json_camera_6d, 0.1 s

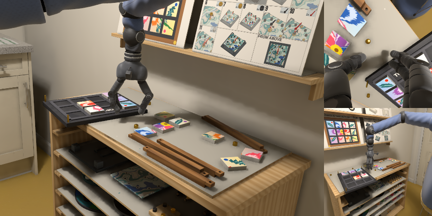R -118 -1 1269, -8 94 32, -99 -12 10, 64, tips 0 -44 177, 15 42 178, -15 42 178. Base. Camera 493, 7 -94 -33
{"arm": {"position": [-0.118, -0.001, 1.269], "rotation": [-0.139, 0.311, -0.940, -0.987, -0.124, 0.104], "gripper": 0.064, "thumb": [0.000, -0.044, 0.177], "index": [0.015, 0.042, 0.178], "middle": [-0.015, 0.042, 0.178]}, "base": [0.000, 0.000, 0.000]}

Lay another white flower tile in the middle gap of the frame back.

{"arm": {"position": [-0.067, 0.011, 1.255], "rotation": [-0.401, 0.273, -0.874, -0.913, -0.197, 0.358], "gripper": 0.065, "thumb": [0.000, -0.044, 0.177], "index": [0.015, 0.043, 0.178], "middle": [-0.015, 0.043, 0.178]}, "base": [0.000, 0.000, 0.000]}
